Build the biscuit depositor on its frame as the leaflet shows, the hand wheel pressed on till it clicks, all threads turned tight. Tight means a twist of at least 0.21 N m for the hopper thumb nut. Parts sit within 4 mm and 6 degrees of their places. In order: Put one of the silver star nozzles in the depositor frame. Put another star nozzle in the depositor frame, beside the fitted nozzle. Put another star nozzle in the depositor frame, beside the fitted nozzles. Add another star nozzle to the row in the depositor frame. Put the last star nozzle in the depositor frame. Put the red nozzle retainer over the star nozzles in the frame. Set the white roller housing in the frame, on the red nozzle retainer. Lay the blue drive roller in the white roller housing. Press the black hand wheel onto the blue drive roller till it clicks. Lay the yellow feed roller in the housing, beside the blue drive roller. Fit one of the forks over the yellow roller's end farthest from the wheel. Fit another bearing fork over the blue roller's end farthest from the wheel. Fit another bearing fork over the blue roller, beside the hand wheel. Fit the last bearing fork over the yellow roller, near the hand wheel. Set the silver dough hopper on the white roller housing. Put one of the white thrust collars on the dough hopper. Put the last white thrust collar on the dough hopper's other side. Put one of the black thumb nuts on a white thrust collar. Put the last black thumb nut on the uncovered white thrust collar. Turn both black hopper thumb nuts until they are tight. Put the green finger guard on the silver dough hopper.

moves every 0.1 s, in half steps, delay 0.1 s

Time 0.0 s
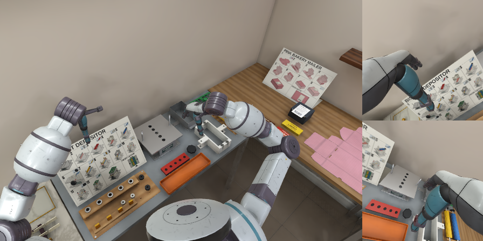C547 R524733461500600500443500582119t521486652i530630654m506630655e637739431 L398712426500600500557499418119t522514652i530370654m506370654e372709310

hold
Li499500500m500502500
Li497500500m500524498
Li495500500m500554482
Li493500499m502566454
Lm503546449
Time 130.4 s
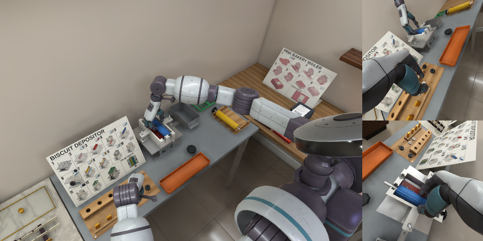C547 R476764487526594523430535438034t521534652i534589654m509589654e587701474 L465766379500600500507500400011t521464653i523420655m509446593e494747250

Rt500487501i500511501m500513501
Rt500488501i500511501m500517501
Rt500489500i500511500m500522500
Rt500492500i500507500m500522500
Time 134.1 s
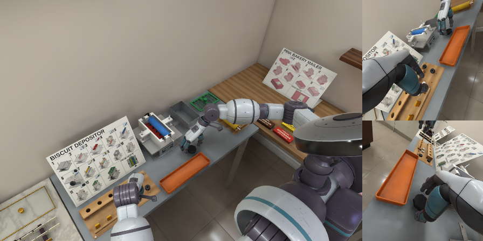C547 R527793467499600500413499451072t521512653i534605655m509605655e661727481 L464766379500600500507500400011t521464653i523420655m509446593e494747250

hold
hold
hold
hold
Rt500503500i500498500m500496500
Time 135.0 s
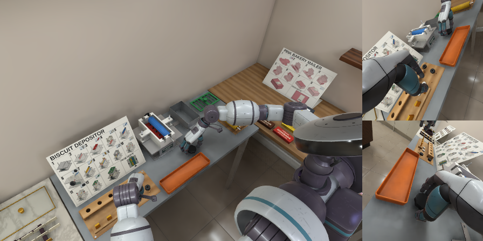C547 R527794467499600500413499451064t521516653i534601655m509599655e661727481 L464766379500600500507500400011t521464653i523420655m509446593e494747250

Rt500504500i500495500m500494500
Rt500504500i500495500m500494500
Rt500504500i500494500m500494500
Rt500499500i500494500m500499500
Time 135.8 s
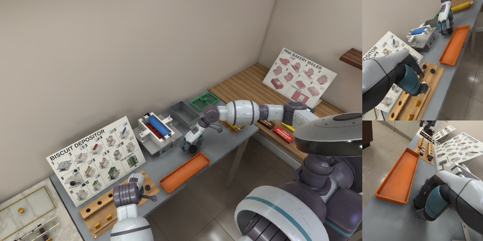C547 R527794467499600500413499451051t521519653i534591655m509591654e661727481 L464766379500600500507500400011t521464653i523420655m509446593e494747250

Rt504543488i498480495m499480493
Rt504543488i497479495m499479493
hold
R500486500
R500460498498498502500i498479495
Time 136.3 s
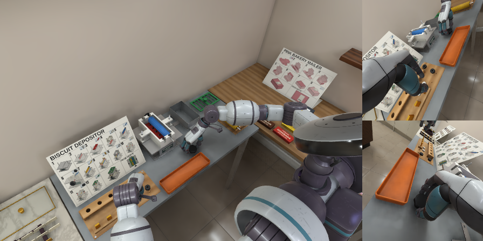C547 R527794467499600500413499451048t521521653i534590654m509590654e661727481 L464766379500600500507500400011t521464653i523420655m509446593e494747250

R501444494493498511500
R507444489485498522500e542492498
R512456486482498529500
R510464486480496533500
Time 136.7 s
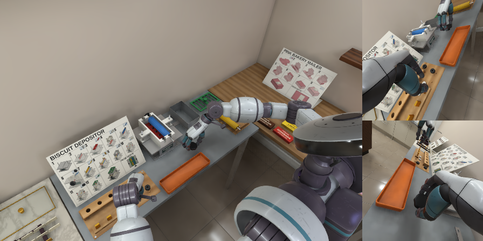C547 R527782465488599493414486450048t521521653i534590654m509590654e666725482 L464766379500600500507500400011t521464653i523420655m509446593e494747250

R507472481483494535500
R505474479489494536500
R499476478503494534500
R495484478516494528500
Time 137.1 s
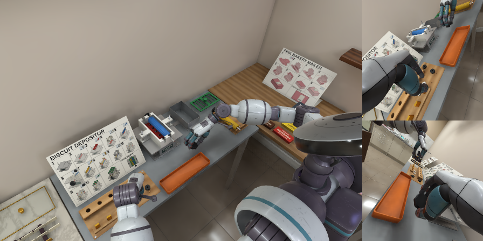C547 R528775460462591485424460448048t521521653i534590654m509590654e678730476 L464766379500600500507500400011t521464653i523420655m509446593e494747250

R493490481527494521500
R491496481534496514500
R488498484538496509500
R488498485537496507500e497486508
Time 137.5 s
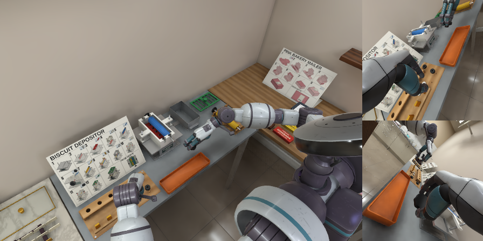C547 R526773457452588502430464438048t521521653i534590654m509590654e680730475 L465766379500600500507500400011t521464653i523420655m509446593e494747250

R488500485537498507500e497492506
R490500487537498507500
R490500487537498507500
R488498487537498507500
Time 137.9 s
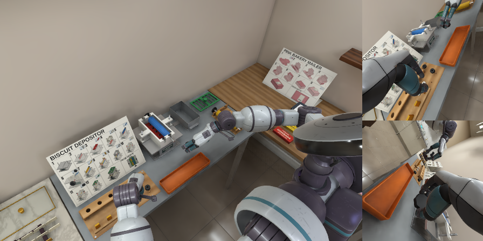C547 R522773456447580528433481428048t521521653i534590654m509590654e679730476 L464766379500600500507500400011t521464653i523420655m509446593e494747250

R488502485537496507500
R490504487537496507500
R490504487537498507500
R488502485537498507500
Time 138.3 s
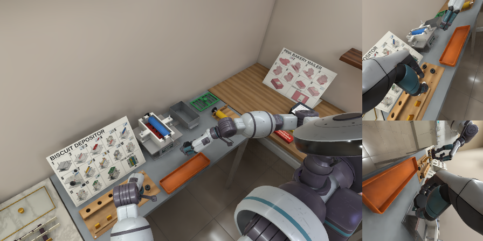C547 R520773454443569545435496424048t521521653i534590654m509590654e677734474 L464766379500600500507500400011t521464653i523420655m509446593e494747250

R488502487539498507500
R488502487539498507500
R490504489537498507500
R490506487537498507500
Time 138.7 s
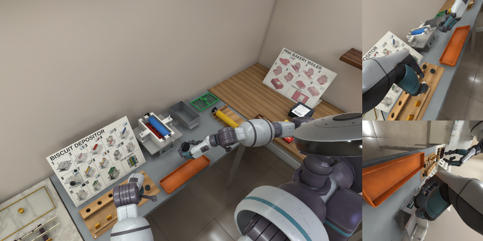C547 R517773452439548562436517425048t522521653i534590654m509590654e675744468 L464766379500600500507500400011t521464653i523420655m509446593e494747250

R488504487539498507500
R488506489539498507500
R488506489537496507500
R488506489537496507500
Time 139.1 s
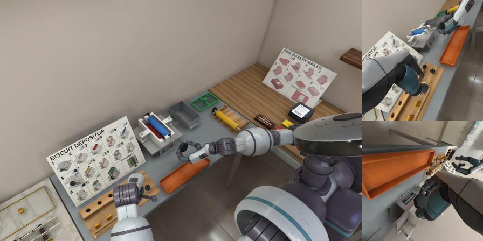C547 R514773450435526572437534431048t522521653i534590654m509590654e673751462 L464766379500600500507500400011t521464653i523420655m509446593e494747250

R487506492537498507500
R487506494537498507500t503543487
R482504502531498506500
R474504518519500504500
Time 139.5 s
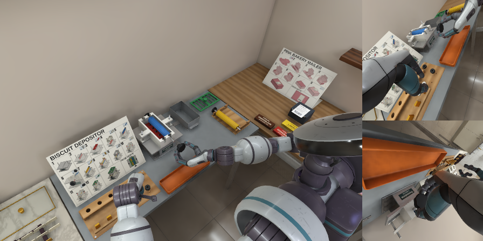C547 R512772449433505574436547439048t521522653i534590654m509590654e671757458 L464766379500600500507500400011t521464653i523420655m509446593e494747250

R477502521508500503500
R488502514
hold
hold
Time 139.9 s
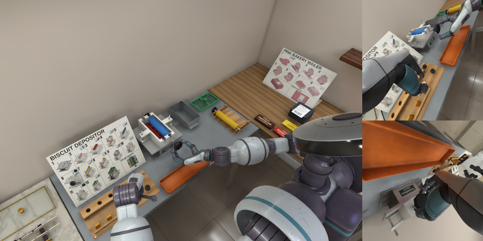C547 R508773453433500575435549442048t521522653i534590654m509590654e669758457 L464766379500600500507500400011t521464653i523420655m509446593e494747250

hold
R497500505502500500500
R491500511504500501500
R491500511
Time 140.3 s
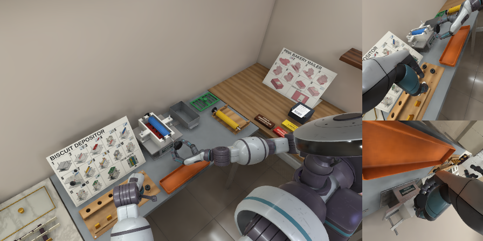C547 R508772453433499575435550443048t521522653i534590654m509590654e668758457 L465766379500600500507500400011t521464653i523420655m509446593e494747250

R495500509
R495498505
R495498505
R495500505
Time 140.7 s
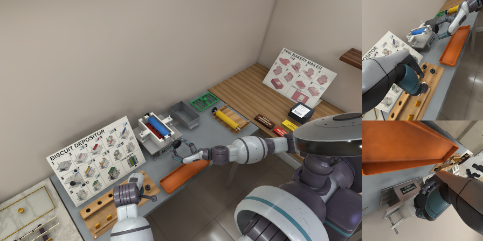C547 R506772455433498575435550443048t521522653i534590654m509590654e668758457 L465766379500600500507500400011t521464653i523420655m509446593e494747250

R495500507
R493500507
R493500509
R493500509
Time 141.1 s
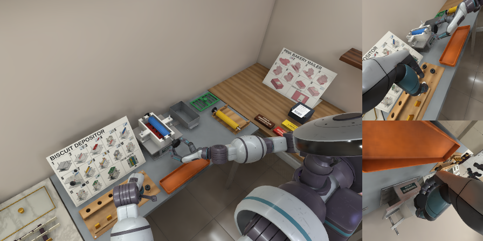C547 R505772456433498575435550443048t521522653i534590654m509590654e666758458 L464766379500600500507500400011t521464653i523420655m509446593e494747250

R495500507
hold
hold
R500498500
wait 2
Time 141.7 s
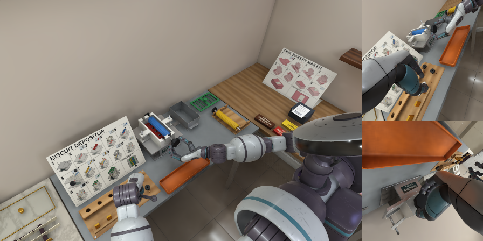C547 R504772458433498575435550443048t521522653i534590654m509590654e666757458 L464766379500600500507500400011t521464653i523420655m509446593e494747250

hold
R500500500t501522496i499489498m500489497
Rt500499500i500499500m500499500
Ri500501500m500501500
hold
Rt500501500i500501500m500501500
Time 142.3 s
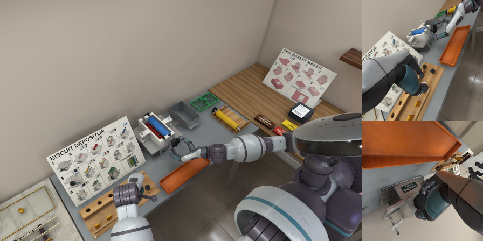C547 R504772458433498574435550443052t521519653i534591655m509591654e666757458 L464766379500600500507500400011t521464653i523420655m509446593e494747250

Rt500500499i500501500
Rt500496500i500505500m500504500
Rt500494500i499509500m500508500
Rt500496500i499507500
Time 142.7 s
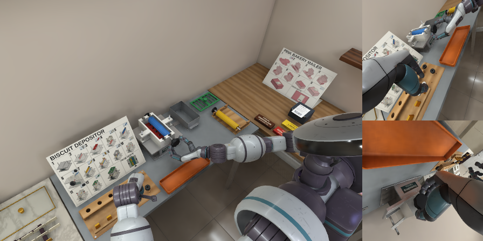C547 R504772458433498575435550443055t521518653i535594655m509594655e666757458 L464766379500600500507500400011t521464653i523420655m509446593e494747250

Rt501500500i499502500m500503500
R507500493t500502500i500499500
R517500479
R524500472
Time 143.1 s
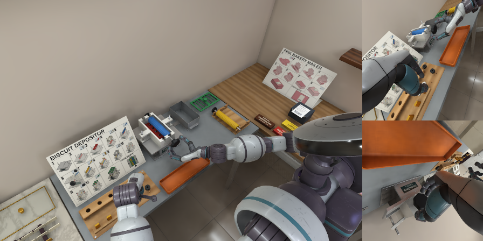C547 R505772456433498574435550443064t521516653i534600655m509600655e667758458 L464766379500600500507500400011t521464653i523420655m509446593e494747250

R524500472t500501500
R517500479
hold
hold
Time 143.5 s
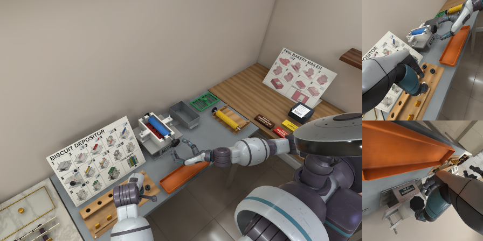C547 R509772451433498574435550443063t521516653i534600655m509600655e670759456 L465766379500600500507500400011t521464653i523420655m509446593e494747250

hold
hold
R502500500t500503500i500496500m500496500
Rt500507500i500493500m500493500
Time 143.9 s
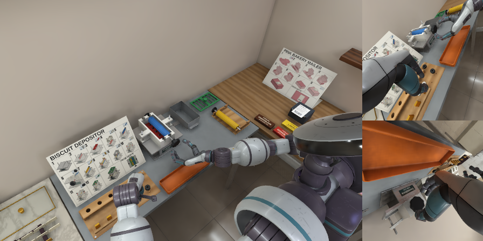C547 R509772451433498575435550443061t521517653i534599655m509599655e670759456 L464766379500600500507500400011t521464653i523420655m509446593e494747250

Rt500510500i500490500m500490500
Rt500511500i500490500m500490500
Rt500510500i500489500m500489500
Rt500509500i500489500m500489500
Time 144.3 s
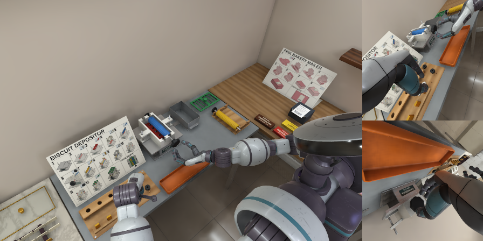C547 R509772452433498575435550443039t521528653i534588655m509588655e670759456 L464766379500600500507500400011t521464653i523420655m509446593e494747250

Rt500509500i500489500m500489500
Rt500509500i500495500m500495500
Rt500503500i500496500m500497500
Rt500503500
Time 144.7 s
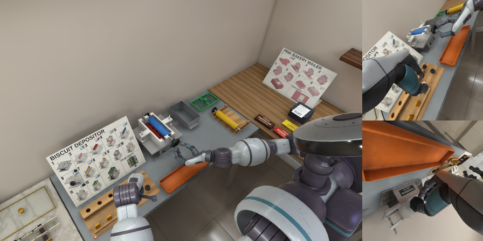C547 R509772451433498575435550443018t521539653i534577655m509577655e670759456 L464766379500600500507500400011t521464653i523420655m509446593e494747250

Ri500497499m500497499
Rt501508498i499495498m500495498
R496500503t500501500i500501500m500499500
R493500507i500502501m500502501
R490500514
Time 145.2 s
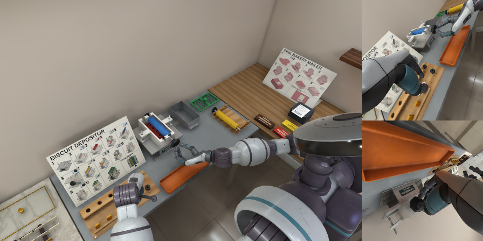C547 R509772452433498575435550443009t522543652i533572654m509573654e670759456 L464766379500600500507500400011t521464653i523420655m509446593e494747250

R484500518
R483500521
R481500521
R483498521
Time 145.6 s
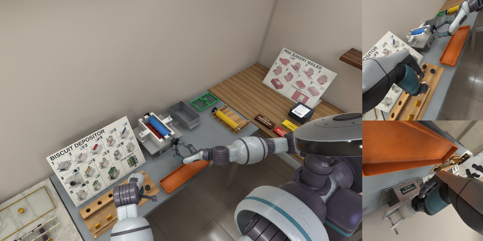C547 R506773455433498574435550443014t521541653i533575655m509575655e668758457 L465766379500600500507500400011t521464653i523420655m509446593e494747250

Ri500501500
R492500513i500501500
R502500502i500501500
R513502490
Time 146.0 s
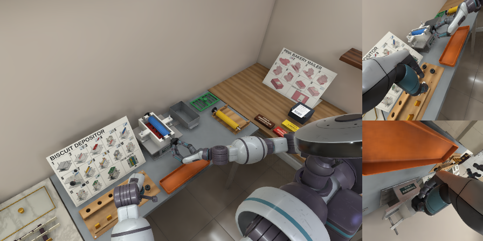C547 R506772455434498575435550443014t521541653i534575654m509575655e667758457 L465766378500600500507500400011t521464653i523420655m509446593e494747250

R518502481
R518500481
R509498491
hold
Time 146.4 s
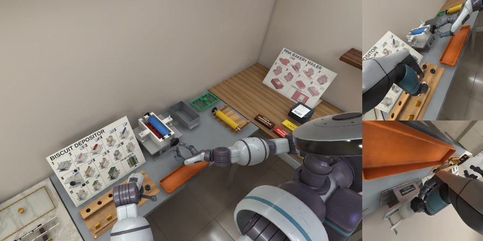C547 R509772452433498575435550443014t521541653i534575654m509575655e669759456 L464766379500600500507500400011t521464653i523420655m509446593e494747251

hold
hold
hold
Rt500498500i500502500m500502500
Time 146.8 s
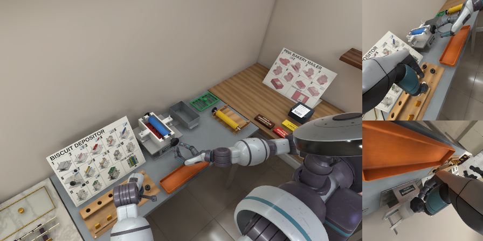C547 R509773452433498575435550443014t521541653i534575654m509575655e670759456 L464766379500600500507500400011t521464653i523420655m509446593e494747250

Rt500495500i500505500m500505500
Rt500492500i500508500m500508500
Rt500490500i500510500m500510500
Rt500489500i500511500m500511500
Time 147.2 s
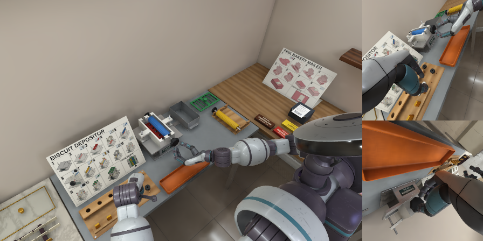C547 R509772452433498575435550443027t521534653i534582654m509582655e670759456 L464766379500600500507500400011t521464653i523420655m509446593e494747250

Rt500488500i500511500m500511500
Rt500488500i500511500m500511500
Rt500489500i500510500m500510500
hold
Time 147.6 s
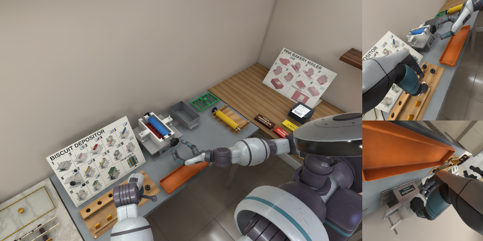C547 R509772452433498575435550443052t521522653i534594654m509594655e670759456 L464766379500600500507500400011t521464653i523420655m509446593e494747250

hold
hold
hold
R498500502
R488500514
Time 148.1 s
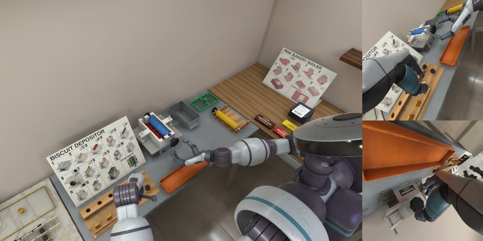C547 R509772452433498575435550443065t521515653i534601654m509601655e670759456 L464766379500600500507500400011t521464653i523420655m509446593e494747250

R477500525
R474500530
R477500523
R488500514
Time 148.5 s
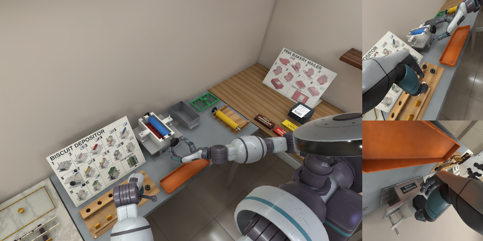C547 R504772457433498575435550443065t521515653i534601654m509601655e667758457 L464766379500600500507500400011t521464653i523420655m509446593e494747250

hold
hold
hold
Rt500504500i500498500m500498500
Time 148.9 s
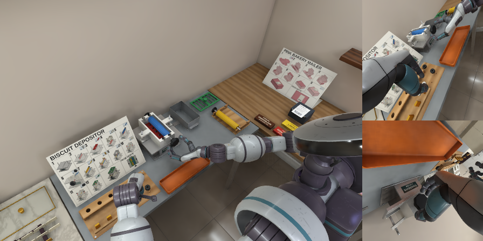C547 R504772458433498575435550443065t521515653i534601654m509601655e665758458 L465766379500600500507500400011t521464653i523420655m509446593e494747250

Rt500507500i500495500m500495500
Ri500495500m500495500
Rt500505500i500495500m500494500
Rt500499500i500495500m500494500
Ri500495500m500494500
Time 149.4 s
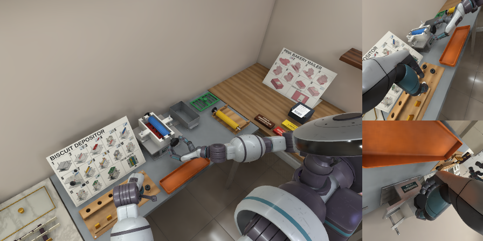C547 R504772458433498575435550443054t521520653i534595654m509595655e665758458 L464766379500600500507500400011t521464653i523420655m509446593e494747250

Rt501507499i500497500m500497499
Rt502525496i499492499m500491497
Rt503540490i498485497m499484495
Rt504542488i498481496m499481494
Rt504543487i498478495m499478493
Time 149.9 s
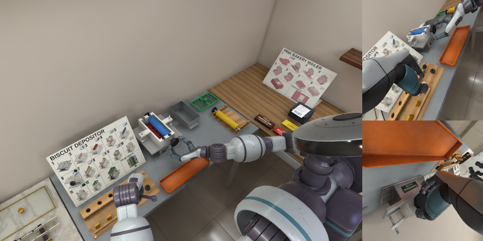C547 R504772458433498575435550443049t521523653i534593655m509592655e665757458 L465766379500600500507500400011t521464653i523420655m509446593e494747250

R501500496
R505500493
R507500491
R507500493
hold
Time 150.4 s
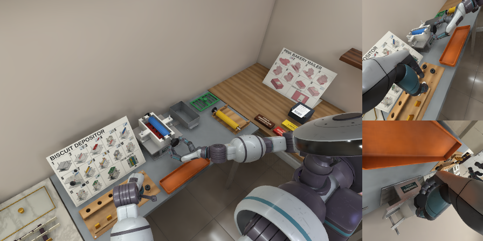C547 R504772457433498575435550443049t521523653i534592655m509592655e666758458 L464766379500600500507500400011t521464653i523420655m509446593e494747250

hold
R500500498t501522496i499489498m500489497
R498500502t500501500i500499500m500499500
R497500505t500499500i500501500m500501500
hold
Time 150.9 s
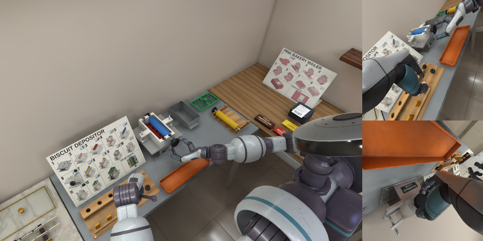C547 R504772457433498575435550443052t521521653i534593655m509593655e666758458 L465766379500600500507500400011t521464653i523420655m509446593e494747250

R498500502i500501500m500501500
R504500497t500500499i500501500m500501500
R519500479t500496500i500505500m500505500
R535498463496500501500t500492500i499509500m500509500
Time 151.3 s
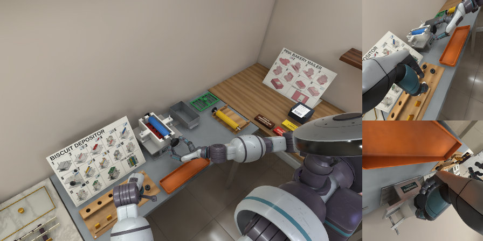C547 R504772457433498575435550443055t521520653i535595655m509595655e667758457 L464766379500600500507500400011t521464653i523420655m509446593e494747250

R545494464486498498500t500493500
R545488478473498496500t500497500i499503500m500502500
R538486495465498495500i500499500
R530486510463498495500t500501500
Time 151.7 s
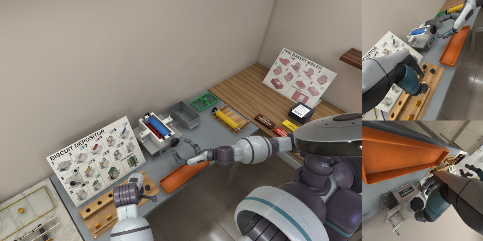C547 R514771450433509573436543436069t521513653i533603655m509602655e675754460 L465766379500600500507500400011t521464653i523420655m509446593e494747250

R525484517461496495500
R523486517461496493500
R522484515461496493500
R524484515461496495500
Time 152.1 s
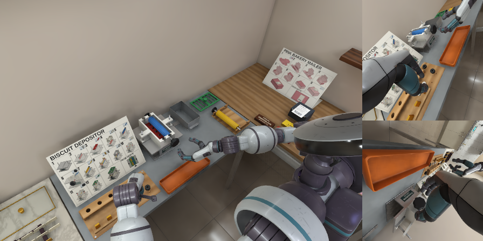C547 R519769453432532566439525425067t521514653i534602655m509601655e680741468 L464766379500600500507500400011t521464653i523420655m509446593e494747250

R525484517461496495500
R523486519461496493500
R523486519459496494500
R523486519459496494500
